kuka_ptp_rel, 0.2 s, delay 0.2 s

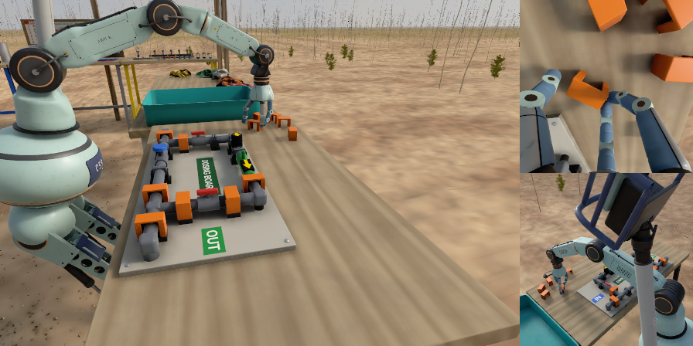R joints -11 55 52 -2 64 51, 636 130 854, 0 0 -100, 78 -63 0, 49, tips 0 -79 146, 8 5 147, -8 5 146. Torso joints 251. Base. Camera 373 -1011 1197, 20 88 -43, 98 -22 -1

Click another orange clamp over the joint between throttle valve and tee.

GRIP(19.9)
SET_thumb({thumb_x 0.0, thumb_y 6.1, thumb_z -0.4})
